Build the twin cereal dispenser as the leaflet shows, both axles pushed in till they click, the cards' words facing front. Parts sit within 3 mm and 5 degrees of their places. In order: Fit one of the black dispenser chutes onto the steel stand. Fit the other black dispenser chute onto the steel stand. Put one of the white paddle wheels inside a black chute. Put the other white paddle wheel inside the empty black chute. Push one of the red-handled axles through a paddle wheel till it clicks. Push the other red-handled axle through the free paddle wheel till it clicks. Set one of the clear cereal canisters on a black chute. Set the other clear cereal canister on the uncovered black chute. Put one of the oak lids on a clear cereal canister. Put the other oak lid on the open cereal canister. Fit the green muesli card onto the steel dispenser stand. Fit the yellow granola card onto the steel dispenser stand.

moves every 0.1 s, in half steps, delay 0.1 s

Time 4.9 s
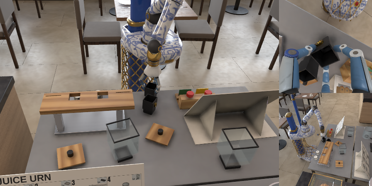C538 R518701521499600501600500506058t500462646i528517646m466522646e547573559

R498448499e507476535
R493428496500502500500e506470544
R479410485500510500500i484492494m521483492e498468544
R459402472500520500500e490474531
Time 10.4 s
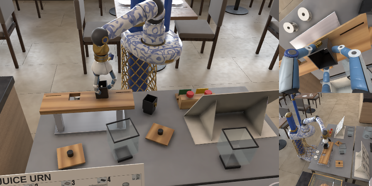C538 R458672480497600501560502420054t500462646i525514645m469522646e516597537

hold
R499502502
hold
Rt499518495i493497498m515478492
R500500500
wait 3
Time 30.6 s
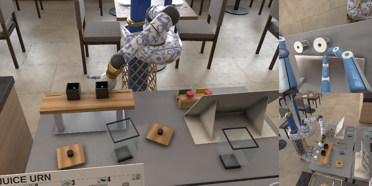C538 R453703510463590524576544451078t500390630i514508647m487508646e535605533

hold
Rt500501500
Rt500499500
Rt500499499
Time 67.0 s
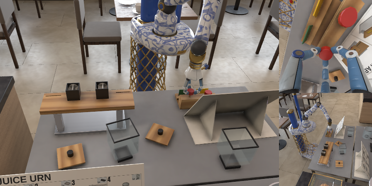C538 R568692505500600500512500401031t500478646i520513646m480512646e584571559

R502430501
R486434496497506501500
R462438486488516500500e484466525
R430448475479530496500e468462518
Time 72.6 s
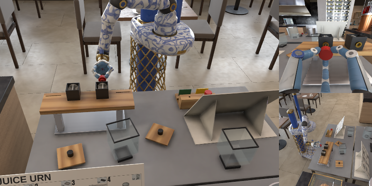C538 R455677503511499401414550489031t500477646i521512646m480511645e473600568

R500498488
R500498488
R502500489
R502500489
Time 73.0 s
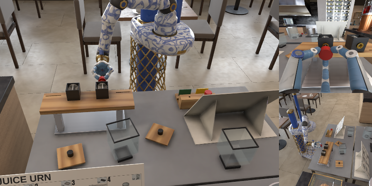C538 R455677501511499401414550489031t500477645i521512646m480511645e473600567

R502500489
R502498489
R502500489
R500500488
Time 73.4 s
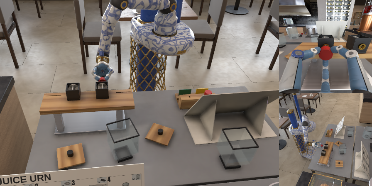C538 R456677499511499401414550489031t500477645i521511646m480511645e474600566

R500500488
R503498488
R503498488
R502498489
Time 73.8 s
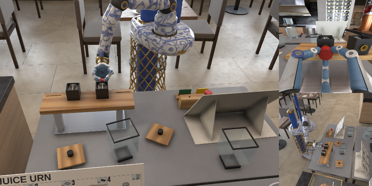C538 R456677496511499401414550489031t500477645i521511646m480511645e474601565

R502500489m533481476
R502500489
R501500491
R502500489
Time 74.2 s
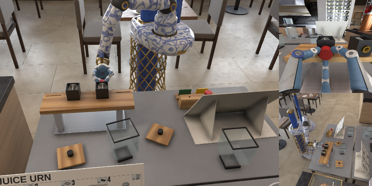C538 R456677494511499401414550490031t500477645i521511646m480511645e475601565

R502500489
R502500489m532481478
R501500498
hold
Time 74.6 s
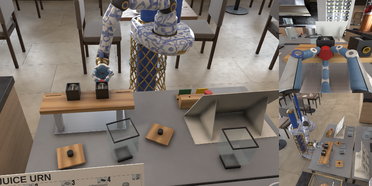C538 R456677494511499401414550490031t500477645i521511646m480511645e475601565

hold
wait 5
R503500499
R502500501
R501500503
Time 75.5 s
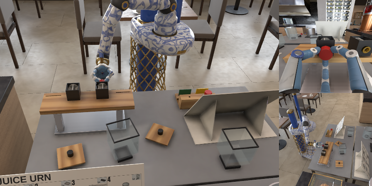C538 R456677494511499401414550490031t500477645i521511646m480511645e475601565

R500500504
R499500509
R499500509
R500498500
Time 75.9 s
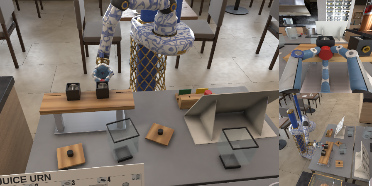C538 R456677495511499401414550490031t500477645i521511646m480511645e475601565

hold
hold
hold
hold
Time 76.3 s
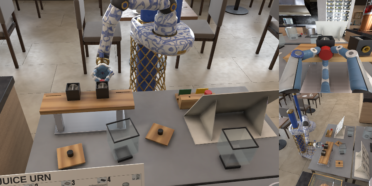C538 R456677494511499401414550490031t500477645i521511646m480511645e475601565

hold
Rt501523489i471481480m527484483
Rt500509496i488492494m511493495
Rt500499500i500500501m500500501
Rt500499500i501500500m499501500
R500500500t500499500i501501500m499501500
Rt500499499i501501499m499501499
Rt500495500i504502500m496503500
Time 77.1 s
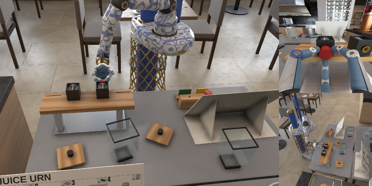C538 R456677494511499401414550490036t500474646i523513646m477512646e475601565

Rt500492500i507504500m493505500
Rt500494501i505504501m494504501
Ri503502500
Ri501501500
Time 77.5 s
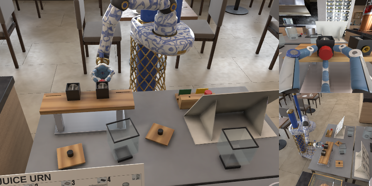C538 R456677494511499401414550490051t500466646i529517647m471517647e475601565

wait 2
R498498515t500497500i503502500m497502500
R496496533
R493480550t500497500
R497456554501500503500
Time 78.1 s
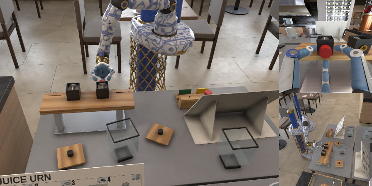C538 R456677498511499401414550490056t500464646i531518647m469518647e474600566

R512418529504500517500
R534394495508498533500
R557410470514496553500
R571442462517492567500
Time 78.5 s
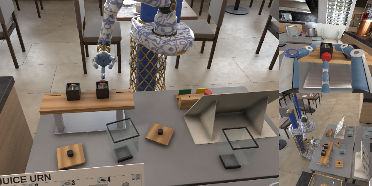C538 R458662504511503401409540491058t500463646i532519647m468519647e479583569

R578476462520488574500
R579496464520486574500
R580508467520484574500
R580514470518480573500
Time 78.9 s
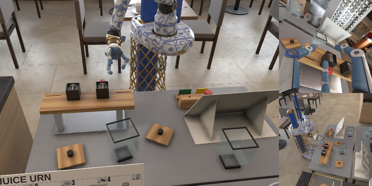C538 R476656495511525404402484485058t500463646i532519647m468519647e502564563

R581518473519476571500
R580520477520472569500
R581518480521470568500
R582518483521468568500
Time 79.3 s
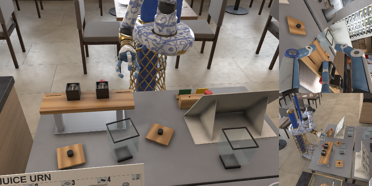C538 R493660490511543410428442463058t500463646i532519647m468519647e518558560

R584520487521464565500
R583520488522460563500
R584518491523456562500
R584518494522454559500
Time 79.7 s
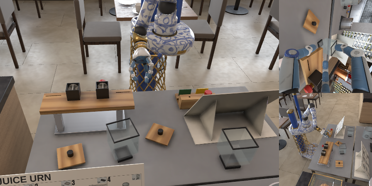C538 R508665488510559419468425442058t500463646i532519647m468519647e531555560

R584518498522452556500
R584520501521450553500
R587520505522446552500
R586520506522444547500
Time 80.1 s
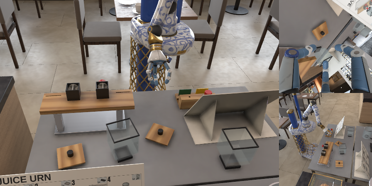C538 R528670488508575435529436429058t500463646i532519647m468519647e550552563

R584520510522444544500
R578518511521446539500e515496510
R565514510519454531500
R547510508514466523500
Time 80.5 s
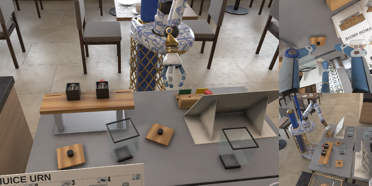C538 R545674490506587450573462443058t500463646i532519647m468519647e554552565

R538510507509472515500
R535508508509474513500
R539510510510472514500
R546512513514466516500
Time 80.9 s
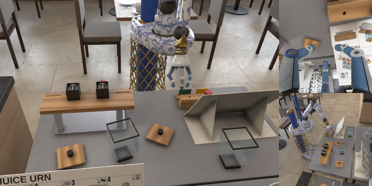C538 R552676492505590457586474455058t500463646i532519647m468519647e555552564

R562516518516454520500
R575518523521442523500
R584520529523434524500
R588522534524430522500
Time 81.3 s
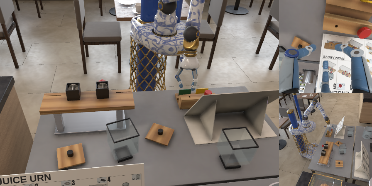C538 R564679495505595470598490484058t500463646i532519647m468519647e571556566

R588522536524428518500
R590522537526430514500e548532502
R584522536524434510500e540532499
R571522533520442506500e529528495
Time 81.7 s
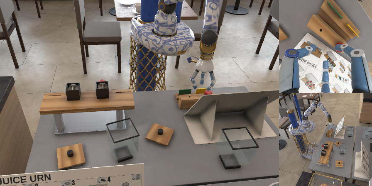C538 R583683503502599489594502534058t500463646i532519647m468519647e583563567

R544526523513464501500
R520528510507484500500
R505520503
hold
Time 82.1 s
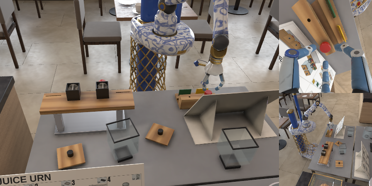C538 R593689509500600500580500560058t500463646i532519647m468519647e588568565

hold
hold
hold
R499506497
R499516497
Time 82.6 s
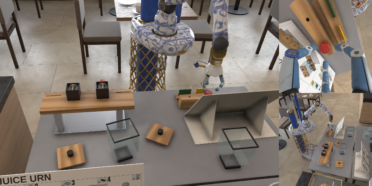C538 R593690509500600500580500560058t500463646i532519647m468519647e588569565

R500528496499500502500
R499536497
R500532500
R500522500
